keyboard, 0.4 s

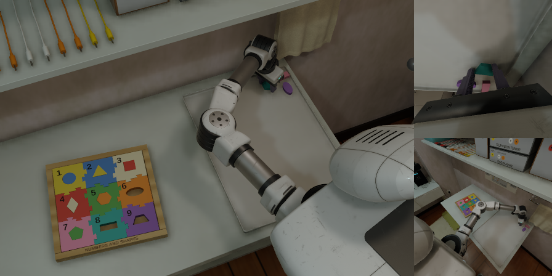R 208 1404 1168, 16 97 18, -72 -1 70, 40. Base. Camera 1426, 0 83 56, 100 -1 0

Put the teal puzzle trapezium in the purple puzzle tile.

> a8 r29 s11 e2 x1
